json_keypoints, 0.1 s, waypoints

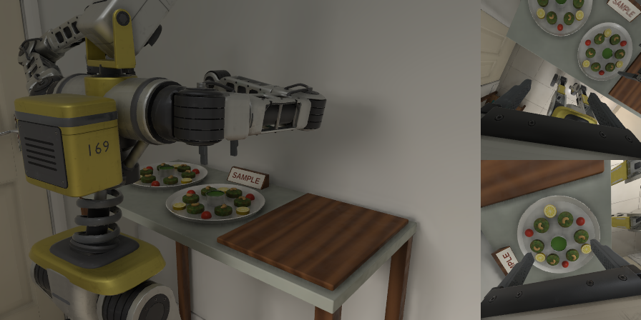R 386 -5 166, 0 0 -100, -99 13 0, 110. L 218 218 332, 14 3 -99, 20 -98 0, 110. Base. Camera -491 -678 462, 79 54 -27, 56 -83 0
{"right": {"points": [385.5, -4.6, 286.3, 450.2, -12.9, 166.6, 321.6, 3.5, 166.1]}, "left": {"points": [200.9, 214.1, 450.4, 231.3, 153.9, 331.7, 205.1, 281.3, 331.7]}, "base": [0.0, 0.0, 0.000]}

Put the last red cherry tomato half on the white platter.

{"done": true}
